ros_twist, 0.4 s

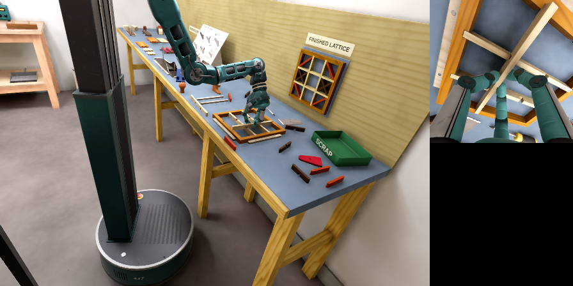R 502 50 893, -2 5 -100, -40 92 5, 13, tips 0 -11 153, 14 8 153, -15 8 154. Base. Camera 216 -885 1393, 11 83 -55, 99 -7 10

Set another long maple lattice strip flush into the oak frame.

twist: {linear: {x: -0.001, y: 0.003, z: 0.004}, angular: {x: 0.00, y: 0.00, z: 0.00}}
gripper: {position: 0.015}
thumb: {thumb_x: 0.000, thumb_y: -0.054, thumb_z: 0.026}
index: {index_x: 0.041, index_y: 0.022, index_z: 0.020}
middle: {middle_x: -0.038, middle_y: 0.021, middle_z: 0.019}
cmd_vel: {linear: {x: 0.000, y: 0.000}, angular: {z: 0.000}}
